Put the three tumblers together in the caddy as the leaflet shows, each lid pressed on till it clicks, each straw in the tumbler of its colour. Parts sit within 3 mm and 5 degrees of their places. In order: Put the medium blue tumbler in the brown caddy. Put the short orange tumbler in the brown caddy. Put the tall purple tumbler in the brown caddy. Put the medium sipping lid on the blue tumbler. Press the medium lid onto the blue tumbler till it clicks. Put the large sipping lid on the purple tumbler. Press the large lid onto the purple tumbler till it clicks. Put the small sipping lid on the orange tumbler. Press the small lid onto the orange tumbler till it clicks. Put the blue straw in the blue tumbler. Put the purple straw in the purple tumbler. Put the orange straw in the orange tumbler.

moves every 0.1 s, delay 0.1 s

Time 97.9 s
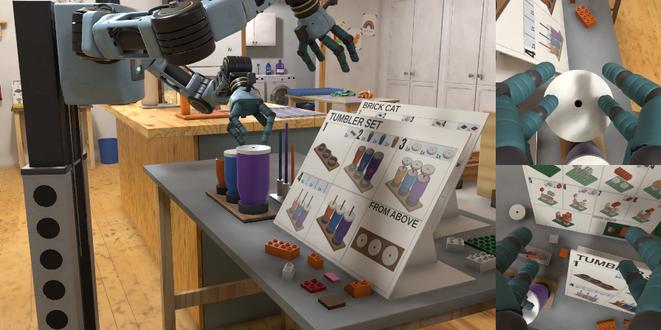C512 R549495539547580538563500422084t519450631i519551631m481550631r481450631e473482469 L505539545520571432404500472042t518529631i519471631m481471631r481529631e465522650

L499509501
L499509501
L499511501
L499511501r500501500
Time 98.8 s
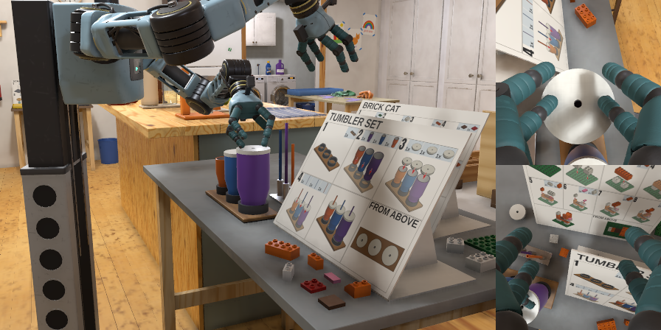C512 R549495539547580538563500422084t519450631i519551631m481550631r481450631e474482469 L504540545520570432404501472042t518529631i519471631m481471631r481529630e465522651

L499487501r500501501
hold
Lr500499500
R498499501 L498498500
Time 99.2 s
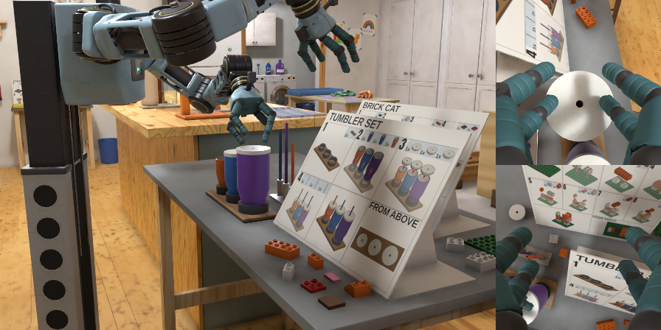C512 R549495539547580538563500422084t519450631i519551631m481550631r481450631e473482469 L505537546520571432404500472042t518529631i519471631m481471631r481530631e466521650

hold
hold
L498489504500499500500t500512500i500488500m500488500r500512500
L497479508500498500500t500520500i500480500m500480500r500520500
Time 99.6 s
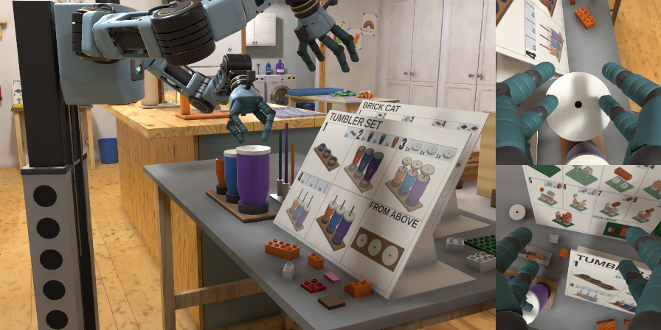C512 R549495539547580538563500422084t519450631i519551631m481550631r481450631e474482469 L505537545520571432404500472043t518530631i519471631m481471631r481530631e466521650

L496470518500496500500
L496470529500494500500
L496478544501491500500
L497488555501490501500e481497540
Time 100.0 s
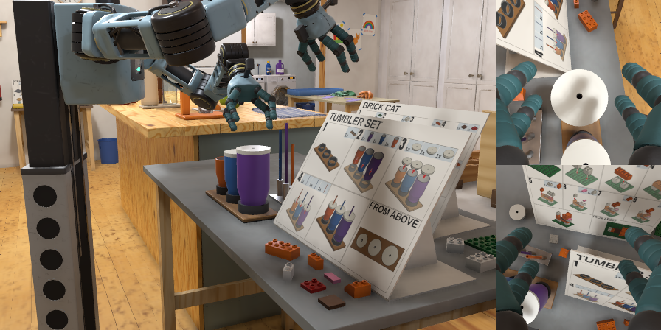C512 R549495538547580538563500422084t519450631i519551631m481550631r481450631e473482469 L504527552524571433406500467080t518549631i519452631m481452631r481548631e466518657

L500496563501488501500
L504499566501486502500
L509500566502485502500
L515501564502485502500
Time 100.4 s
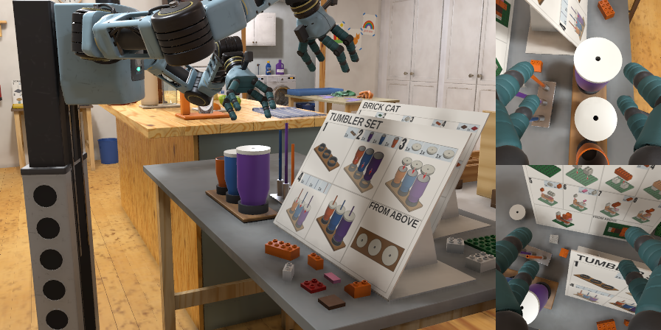C512 R549495539547580538563500422084t519450631i519551631m481550631r481450631e473482469 L504525573533571438412499453081t518549631i519451631m481452631r481549631e456516673

L521502557502485501500
L525504549502486501500
L528511541502486501500
L530519536502487501500
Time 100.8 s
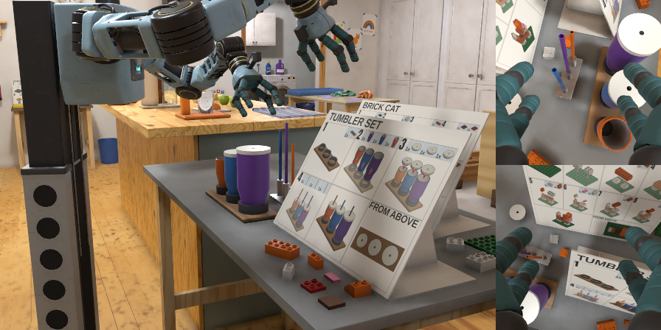C512 R549495539547580538563500422084t519450631i519551631m481550631r481450631e473482469 L512526593541573445421499439081t518549631i519451631m481451631r481549631e448512682

L532530532502486501500
L534538529502485501500
L536545526502484501500
L536548523502484500500
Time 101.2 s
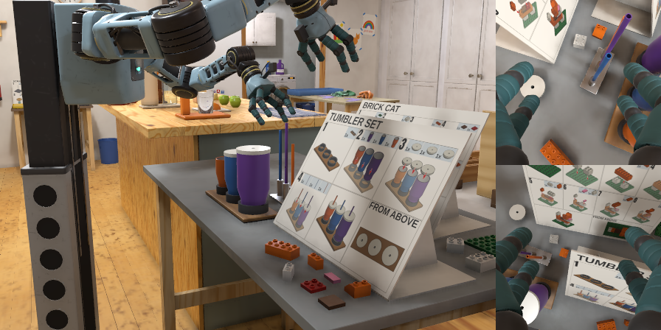C512 R549495539547580538563500422084t519450631i519551631m481550631r481450631e474482469 L524537604548575454432499426082t518549631i519451631m481451631r481549631e446514682

L535551521501484500500
L535552519501485500500
L533552517501487500500
L531551515502488500500
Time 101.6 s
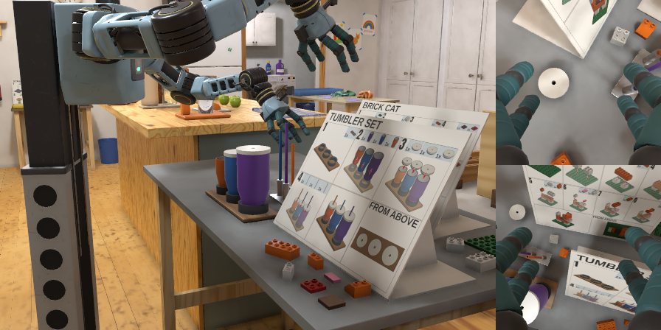C512 R549495539547580538563500422084t519450631i519551631m481550631r481450631e474482469 L537554611555576464447499415082t518549631i519451631m481451631r481549631e447519677

L526543512502491500500
L519533508501493500500
L511519505
hold
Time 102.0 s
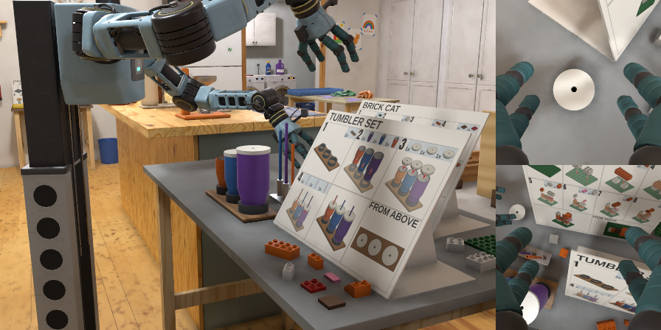C512 R549495539547580538563500422084t519450631i519551631m481550631r481450631e473482469 L546569615557577471456499410082t518549631i519451631m481451631r481549631e450523672

hold
hold
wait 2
L499500499
hold
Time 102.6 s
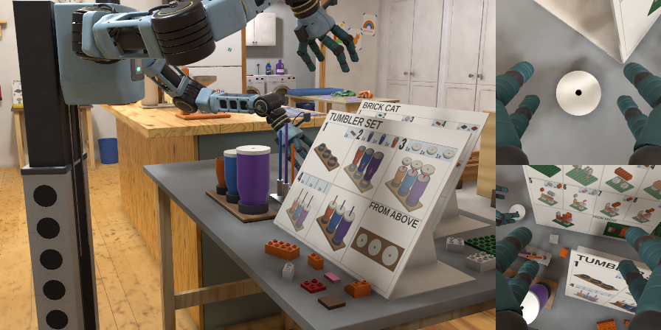C512 R549495539547580538563500422084t519450631i519551631m481550631r481450631e473482469 L547570616558577472456500410082t518549631i519451631m481451631r481549631e450523672

hold
hold
L503512498
L506524497
L507532496
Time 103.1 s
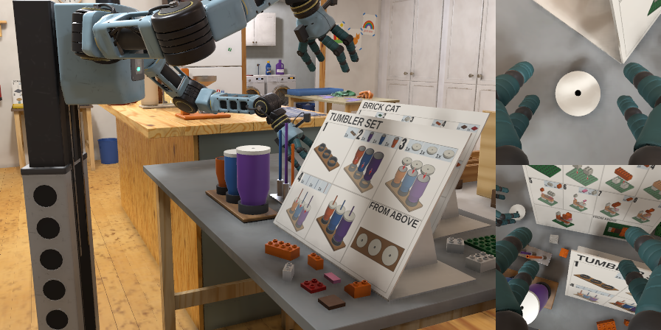C512 R549495539547580538563500422084t519450631i519551631m481550631r481450631e473482469 L548572615558577472456499410082t518549631i519451631m481451631r481549631e450524670

L506529496
L504519498
hold
hold
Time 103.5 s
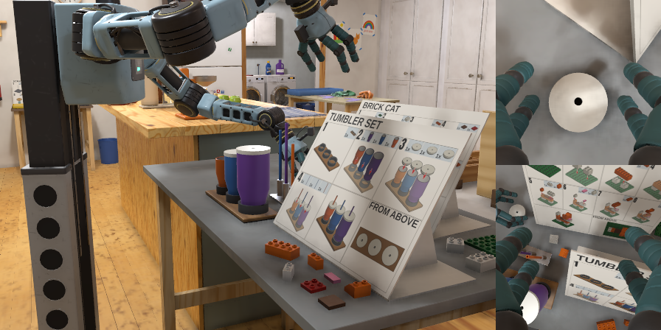C512 R549495539547580538563500422084t519450631i519551631m481550631r481450631e473482469 L550581614558577472456499410082t518549631i519451631m481451631r481549631e452526666

hold
L499500500t500494500i500506500m500506500r500494500
L499501499t500488500i500512500m500512500r500488500
Lt500488500i500512500m500512500r500488500
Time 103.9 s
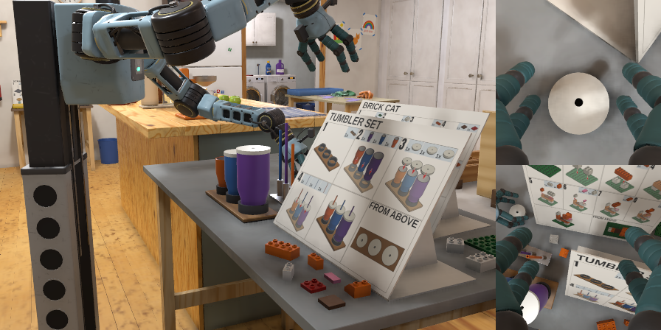C512 R549495539547580538563500422084t519450631i519551631m481550631r481450631e473482469 L550582614558577472456500410071t518543631i519456631m481456631r481544631e452526666

L499501500t500497500i500506500m500506500r500494500
Lt500486498i500522497m500522497r500478497
Lt500476495i500536490m500537490r500463490
Lt500476494i500534488m500538488r500462488
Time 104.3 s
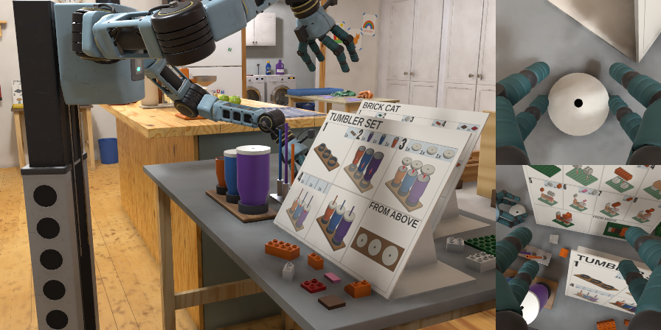C512 R549495539547580538563500422084t519450631i519551631m481550631r481450631e473482469 L550582614558577472456500410031t518526629i519478629m481464631r481537631e452526666

L499498500t500510502i500486502m500501500r500498500
L498492500
L498483500500501500500m500501500e500498503
L495470500500505500500r500496500e500493509
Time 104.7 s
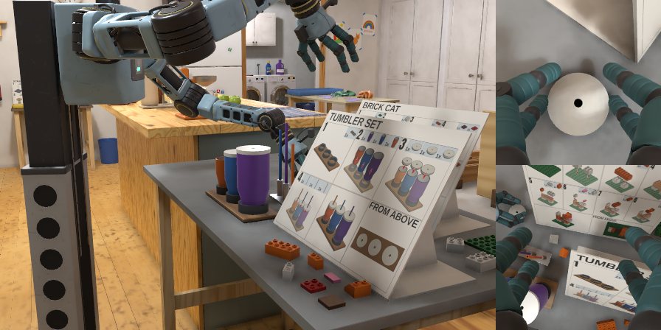C512 R549495539547580538563500422084t519450631i519551631m481550631r481450631e473482469 L550580614558577472456500410049t518534631i519469631m481462631r481538631e451526666

L491460498500510500500
L481452496500515499500m500504499r500495499
L472449493500519500500
L463451492500521500500m500505499r500495499
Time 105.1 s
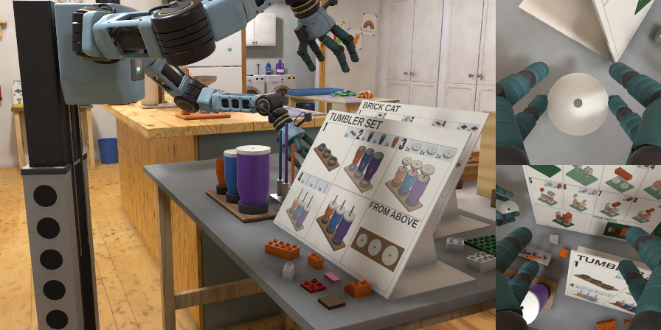C512 R549495539547580538563500422084t519450631i519551631m481550631r481450631e473482469 L545565613554576464444500417055t518536631i519465631m481462631r481537631e450521674

L460455491500522501500r500495500
L457462489500523501500m500506500r500494500
L454469488499523501500
L450480487499523501500m500507500r500493500
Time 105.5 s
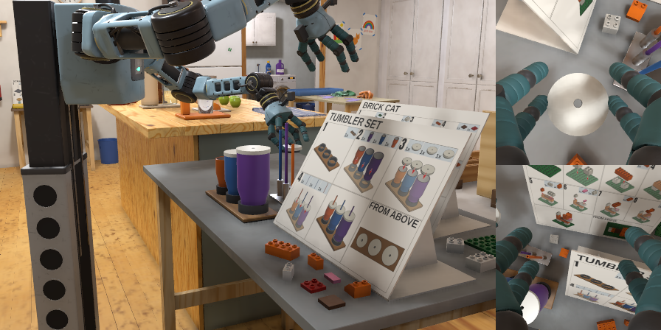C512 R549495539547580538563500422084t519450631i519551631m481550631r481450631e473482469 L530551609542577452424501435055t518536631i519465631m481462631r481537631e446515682

L447488487499523501500
L444494486500524501500
L441497486500524501500m500508500r500492499
L440499485500522501500
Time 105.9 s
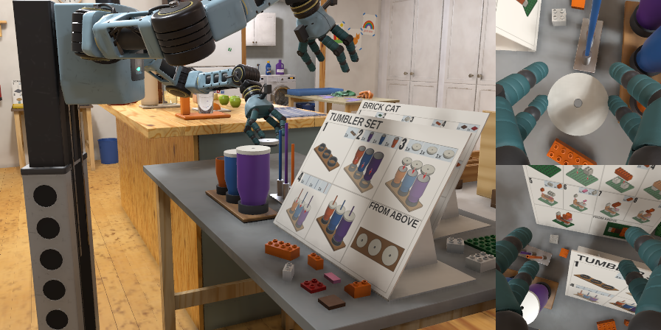C512 R549495539547580538563500422084t519450631i519551631m481550631r481450631e473482469 L511548604528577442410500457055t518536631i519465631m481463631r481537631e439511688

L441500485499520501500
L450500487499516501500m500509500r500492499
L461500489499511501500r500491499
L476500494500507501500m500510499
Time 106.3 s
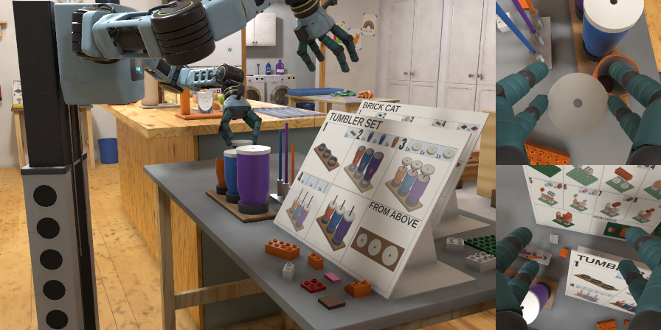C512 R549495539547580538563500422084t519450631i519551631m481550631r481450631e474482469 L493548599516576437403500476055t518536631i519465631m481463632r481537631e434508691

L488500497
L496500499500501500500
Lm500510499r500490499
hold
Lm500511498
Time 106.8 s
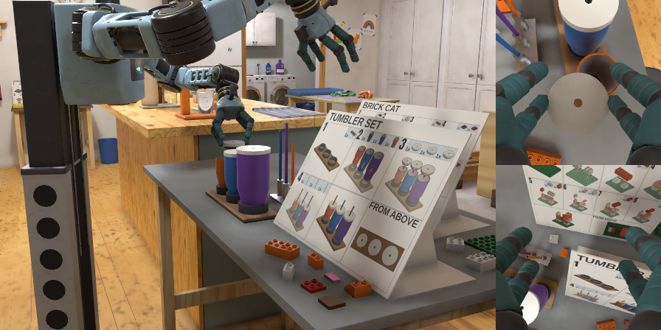C512 R549495539547580538563500422084t519450631i519551631m481550631r481450631e474482469 L490548599514576437402500478055t518536631i519465631m481463632r481537631e433508692

L498499499r500489499
L495501492
L492502483
L488505474m500512499r500488499
L487508471
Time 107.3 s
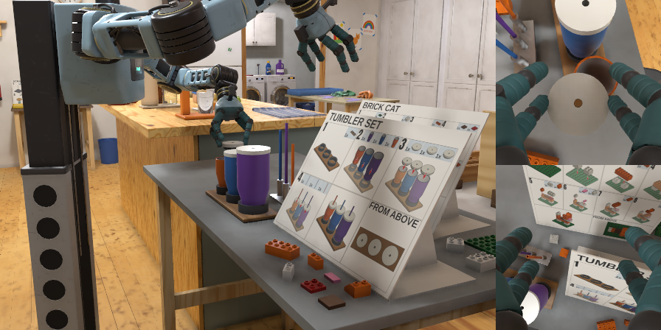C512 R549495539547580538563500422084t519450631i519551631m481550631r481450631e474482469 L489549595514577437402500478055t518536631i519465631m481463631r481537631e435511690

L489511476
L493511485r500487499
L496510494m500513498
L497508498r500487498
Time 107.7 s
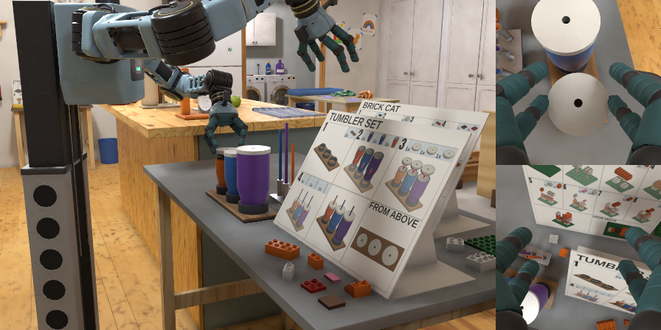C512 R549495539547580538563500422084t519450631i519551631m481550631r481450631e474482469 L486553588514577437402500478055t518536631i519465631m481463631r481537631e436516686

L498507500r500486498
L499506500
hold
L499502500m500514498
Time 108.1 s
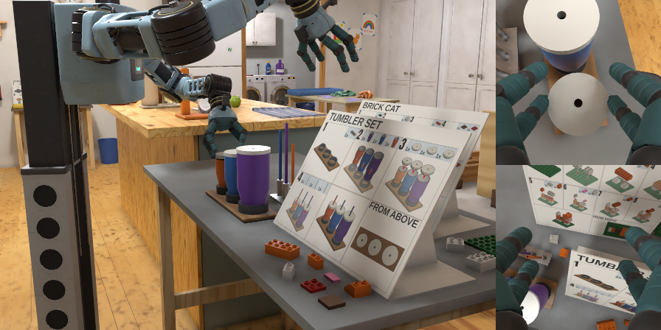C512 R549495539547580538563500422084t519450631i519551631m481550631r481450631e474482469 L486555587514576437402500478055t518536631i519465631m481463631r481537631e436516686

Lr500485498
hold
hold
Lt500510500i500489500m500503500r500496500
Lm500501500r500498500
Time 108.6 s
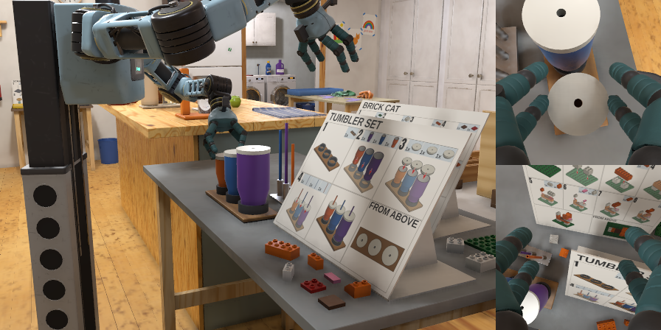C512 R549495539547580538563500422084t519450631i519551631m481550631r481450631e474482469 L486555587514576437402500478056t518536631i519464631m481463631r481537631e436516686

Lm500500501r500499500
Lm500499501r500501500
Lm500498501r500502500
Lm500497500r500504500
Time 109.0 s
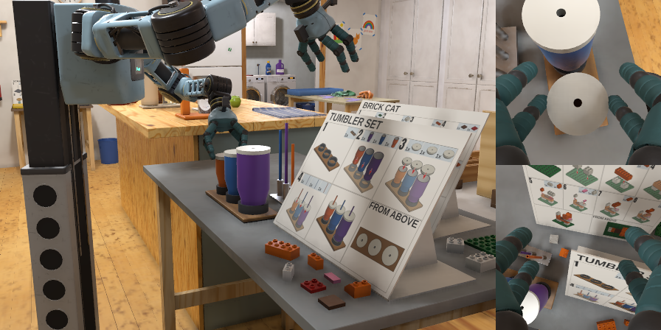C512 R549495539547580538563500422084t519450631i519551631m481550631r481450631e474482469 L486556587514577437402500478075t518546631i519454631m481460632r481539631e436516686

Lm500495500r500505500
Lm500495499r500506500
Lm500496499
Lm500497499r500503500
L499496500
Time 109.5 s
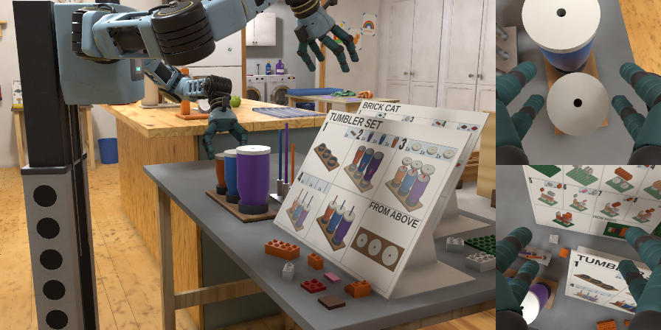C512 R549495539547580538563500422084t519450631i519551631m481550631r481450631e474482469 L486556587514576437402500478075t518546631i519454631m481455631r481545631e436516686

L499491500m500499500
L500486500
L500483500
L500485500
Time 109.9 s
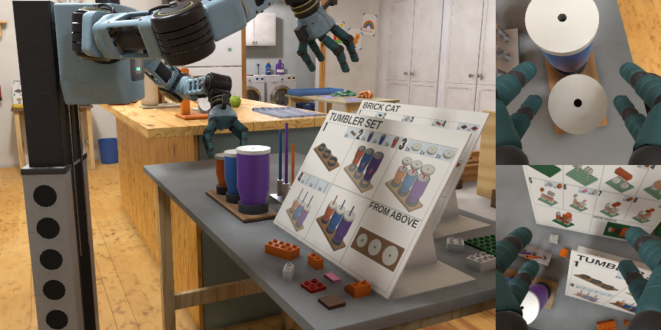C512 R549495539547580538563500422084t519450631i519551631m481550631r481450631e474482469 L486552587514576437402500478075t518546631i519454631m481454631r481545631e437515686

hold
L499496500
hold
hold
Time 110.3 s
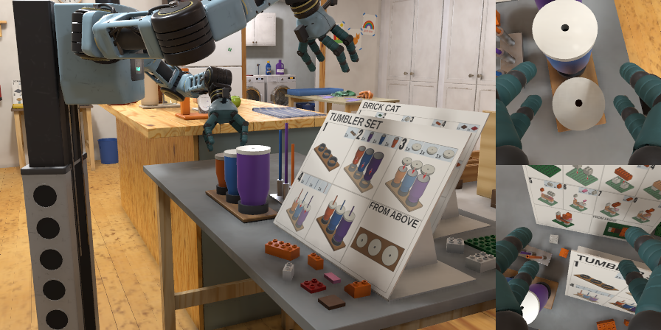C512 R549495539547580538563500422084t519450631i519551631m481550631r481450631e474482469 L486549587514577437402500478075t518546631i519454631m481454631r481545631e437515686

Lt500489500i500512500m500512500r500489500
hold
L498499500t500489500i500512500m500512500r500489500
Lt500488500i500512500m500512500r500489500
Lt500488500i500512500m500512500r500488500
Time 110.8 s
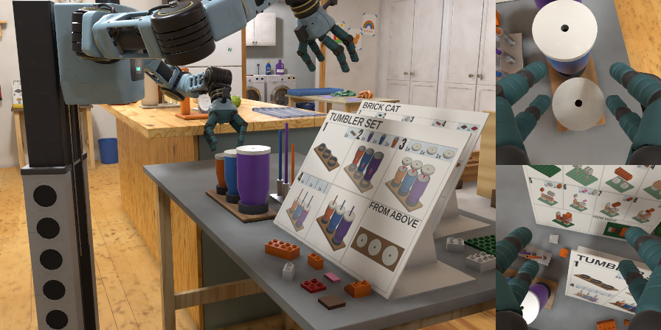C512 R549495539547580538563500422084t519450631i519551631m481550631r481450631e474482469 L486549587514576437402500478052t518534632i519466631m481466631r481535632e437515686

Lt500487500i500512500m500512500r500488500
Lt500494500i500506500m500505500r500494500
Lt500496500i500506500m500506500r500494500
Lt500496499i500504499m500505499r500495499
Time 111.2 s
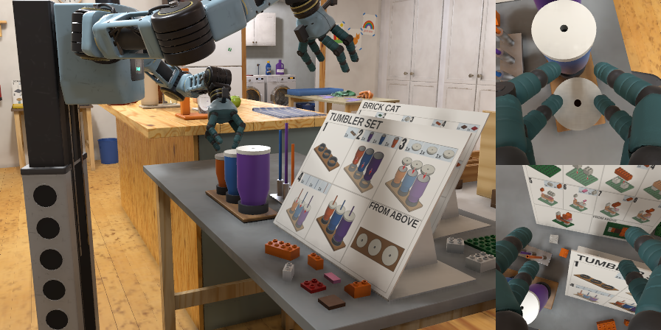C512 R549495539547580538563500422084t519450631i519551631m481550631r481450631e474482469 L486549587514576437402500478027t518521632i519477631m481477631r481523632e437515686

Lt500492497i500511497m500511497r500488496
L499500500t500500499i500501500m500502500r500498500
L499501500t500502501
Li500497501
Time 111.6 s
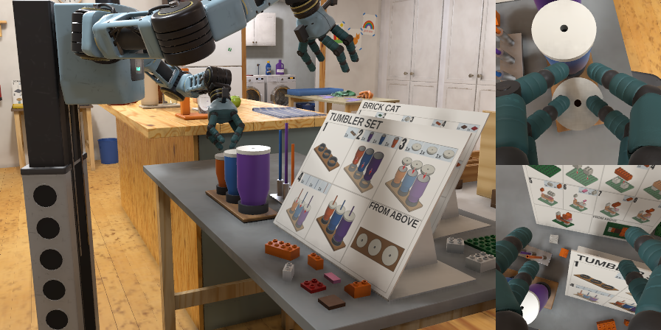C512 R549495539547580538563500422084t519450631i519551631m481550631r481450631e474482469 L486549587514576437402500478017t518517630i519483630m481483630r481516630e437515686

L499502500
L499503501r500501500
L499504501
L499505500
